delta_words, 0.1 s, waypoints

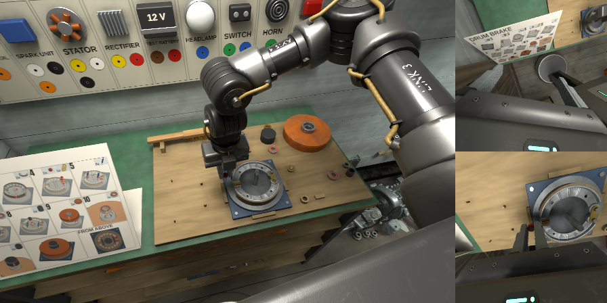R -7 519 351, -1 100 1, 97 1 26, 14. L -426 134 123, 10 97 20, 96 -4 -26, 110. Base. Head -18 50. Camera 629, 0 77 64, 100 0 0

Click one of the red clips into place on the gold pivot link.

R right 44 up 25 away 10 cw 2 tipright 1 close 14 L right 0 tipaway 0 B500500500 E503498
